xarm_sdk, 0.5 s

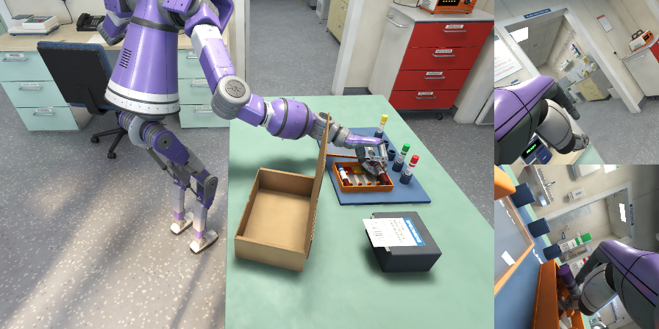R 155 -824 47, -18 -71 -68, 59 -63 50, 5, tips 15 31 124, 16 57 125, 7 45 63, -10 42 56. L 487 348 243, 57 8 -82, -81 -12 -57, 16, tips 15 -25 124, 15 -68 126, 6 -43 75, -10 -40 66. Base. Camera -594 -955 626, 57 50 -65, 66 -75 0
right.set_servo_cartesian([154.7, -824.1, 46.7, 144.0, 32.2, 21.8])
right.set_gripper_position(41)
right.move_thumb(15.1, 31.3, 123.7)
right.move_index(16.2, 57.0, 125.2)
right.move_middle(6.6, 44.8, 63.1)
right.move_ring(-10.1, 42.3, 55.9)
left.set_servo_cartesian([486.7, 348.2, 243.0, -145.0, -0.1, -81.8])
left.set_gripper_position(137)
left.move_thumb(14.8, -25.1, 124.1)
left.move_index(15.3, -67.9, 125.5)
left.move_middle(6.2, -43.3, 74.7)
left.move_ring(-9.9, -40.3, 65.9)
base.move(0.0, 0.0, 0.0)

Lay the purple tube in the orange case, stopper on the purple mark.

right.set_servo_cartesian([154.4, -823.8, 34.2, 144.0, 32.1, 21.8])
right.set_gripper_position(60)
right.move_thumb(14.8, 30.2, 123.6)
right.move_index(16.1, 59.1, 125.3)
right.move_middle(6.6, 44.3, 63.3)
right.move_ring(-10.1, 42.4, 55.9)
left.move_thumb(14.7, -25.0, 124.1)
left.move_index(14.7, -68.2, 125.6)
left.move_ring(-9.9, -40.3, 66.0)
base.move(-0.2, -0.1, 0.0)
